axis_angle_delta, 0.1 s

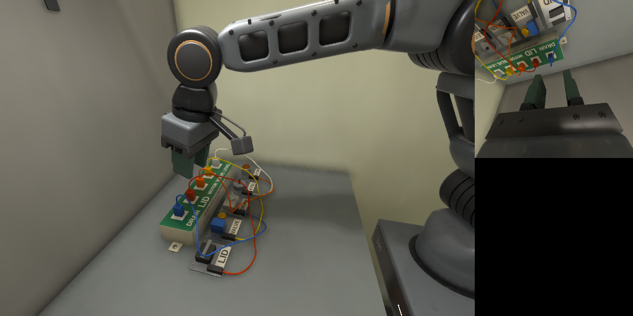R 595 106 225, 25 -5 -97, 16 99 0, 33. Base. Camera 403 412 424, 27 -83 -48, -96 -29 -4

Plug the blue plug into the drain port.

position: -0.5 -0.1 0.2; rotation: -0.09 0.28 0.96 0.5
base: 0.0 0.0 0.0
